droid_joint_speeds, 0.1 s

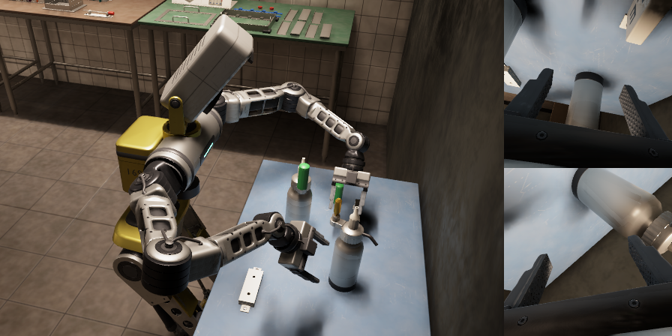R joints 115 62 -123 129 59 -41 98, 456 -160 179, 58 37 -73, 9 86 50, 89. L joints 86 47 -96 82 123 -62 -65, 505 148 115, -2 -61 -79, 100 0 -2, 78. Torso joints 355. Base. Camera 477 -1030 1050, -19 80 -57, 97 25 3

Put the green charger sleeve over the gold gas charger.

[-1.34, 0.16, 0.70, 0.15, -1.88, 0.11, -0.49, 0.09, 0.53, 0.29, -0.41, 0.24, -0.47, -0.46, 0.30, 0.39, -0.023, 0.000, 0.000, 0.00]
